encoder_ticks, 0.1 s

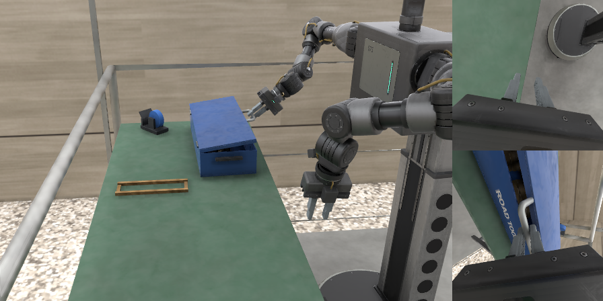R joints 91 90 -142 135 18 -48 -12, 419 -454 141, 77 -6 -63, 63 -1 78, 12. L joints 107 60 -120 121 -61 3 52, 436 345 162, 5 -21 -98, -99 10 -7, 30. Torso joints 780. Base. Camera 842 1272 786, -16 -90 -41, -98 18 0
3088,3068,427,3587,2250,1507,1917,12,3263,2734,680,3423,1360,2083,2644,30,780,0,0,2048

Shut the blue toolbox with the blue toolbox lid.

3049,3046,415,3579,2334,1510,1872,9,3268,2734,681,3425,1356,2087,2646,30,777,0,0,2048
